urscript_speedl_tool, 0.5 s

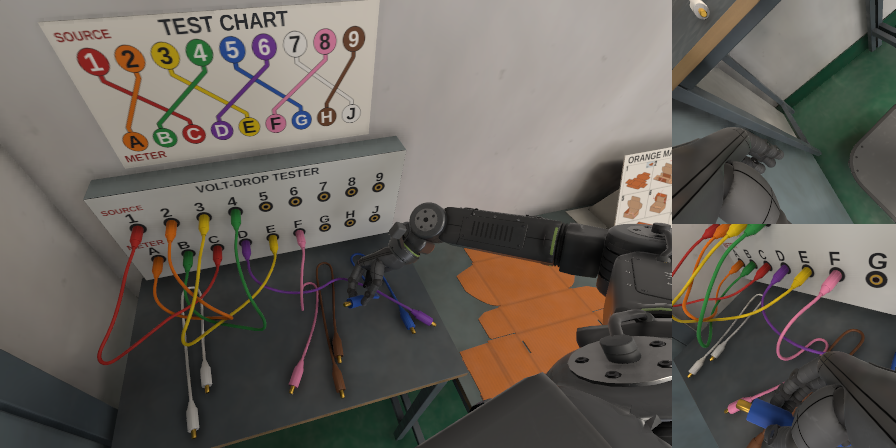R 46 561 323, -36 50 -79, -62 50 60, 14, tips 12 27 104, 20 53 105, 6 54 105, -9 36 47, -18 35 42. L -233 781 -112, 9 94 -34, 37 -34 -86, 81, tips 13 10 103, 18 -89 104, 3 -90 105, -11 -90 102, -24 -88 86. Base. Head -26 47. Camera 1574, 0 73 68, 100 0 0

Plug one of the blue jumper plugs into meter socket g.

speedl(in_tool([0.009, 0.010, -0.041, -0.22, 0.74, 0.73]), a=5) # right
rq_move(255) # right
set_thumb([0.002, 0.002, -0.001]) # right
set_index([0.000, 0.000, 0.000]) # right
set_middle([0.000, 0.000, 0.000]) # right
set_ring([0.000, 0.000, 0.000]) # right
set_little([0.000, 0.000, 0.000]) # right
speedl(in_tool([0.000, 0.000, 0.000, 0.00, 0.00, 0.00]), a=5) # left
rq_move(0) # left
set_thumb([0.000, 0.000, 0.000]) # left
set_index([0.000, 0.000, 0.000]) # left
set_middle([0.000, 0.000, 0.000]) # left
set_ring([0.000, 0.000, 0.000]) # left
set_little([0.000, 0.000, 0.000]) # left
set_base([0.000, 0.000, 0.000])
set_head([0.00, 0.00])
